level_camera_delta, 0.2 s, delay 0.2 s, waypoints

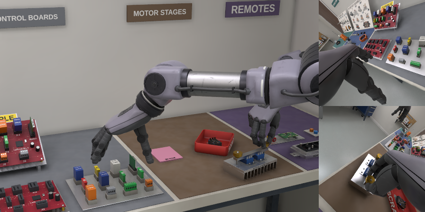R 331 545 1301, 1 100 0, -78 1 -63, 18, tips 14 29 124, 22 62 126, 5 63 125, -12 42 57, -27 39 52. L -72 448 970, 0 100 0, 99 0 -17, 96, tips 15 12 123, 26 -105 124, 5 -106 125, -16 -106 122, -40 -102 103. Base. Camera 1483, 1 32 95, 100 -2 0

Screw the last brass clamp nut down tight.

R500500500500586501486t503516495i499490497m500493497r500500500l500500500 L499500500500500500500 B499500500
